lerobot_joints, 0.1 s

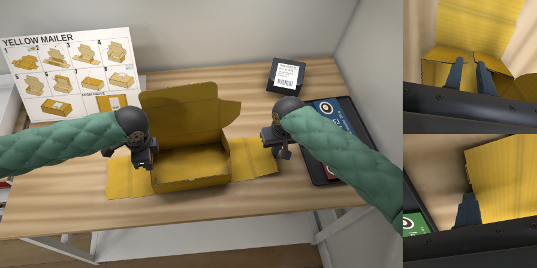R joints 22 60 -43 82 63 -70 17, 672 -637 24, 0 0 -100, 7 100 0, 0. L joints 62 3 -95 74 64 -76 -18, 703 -237 76, 0 0 -100, 100 -7 0, 24. Torso joints 929. Base. Camera 298 -343 832, 52 -8 -85, -22 -97 -4
{"right_j1.pos": 22.0, "right_j2.pos": 60.4, "right_j3.pos": -42.5, "right_j4.pos": 81.8, "right_j5.pos": 63.2, "right_j6.pos": -70.3, "right_j7.pos": 17.0, "right_grip.pos": 0, "left_j1.pos": 61.8, "left_j2.pos": 2.5, "left_j3.pos": -95.3, "left_j4.pos": 74.1, "left_j5.pos": 63.7, "left_j6.pos": -76.3, "left_j7.pos": -17.9, "left_grip.pos": 22, "t1.pos": 929.5, "forward.pos": 0.0, "left.pos": 0.0, "turn_left.pos": 0.0}

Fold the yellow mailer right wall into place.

{"right_j1.pos": 20.5, "right_j2.pos": 61.2, "right_j3.pos": -38.9, "right_j4.pos": 81.2, "right_j5.pos": 74.1, "right_j6.pos": -69.6, "right_j7.pos": 11.0, "right_grip.pos": 0, "left_j1.pos": 61.3, "left_j2.pos": 2.3, "left_j3.pos": -95.7, "left_j4.pos": 73.3, "left_j5.pos": 63.5, "left_j6.pos": -75.8, "left_j7.pos": -18.3, "left_grip.pos": 24, "t1.pos": 928.6, "forward.pos": 0.0, "left.pos": 0.1, "turn_left.pos": 0.0}
